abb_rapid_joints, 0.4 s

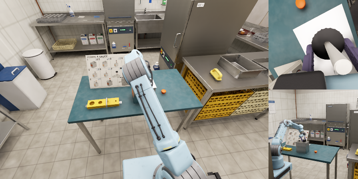R joints -23 54 -33 68 -24 83 79, 676 -9 1043, -10 -45 -89, -98 21 0, 56. Torso joints 587. Base. Camera 22 174 1578, 71 -9 -70, -13 -99 0
MoveAbsJ [-23.0,53.7,-33.2,67.9,-24.5,83.0,78.9], vmax, fine, tool0;
g_MoveTo 55.8;
Set_torso [586.8];
Set_base [0.0,0.0,0.0];

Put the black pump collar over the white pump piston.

MoveAbsJ [-15.6,62.5,-40.6,52.0,-21.1,117.1,99.0], vmax, fine, tool0;
g_MoveTo 46.1;
Set_base [0.0,0.1,0.0];
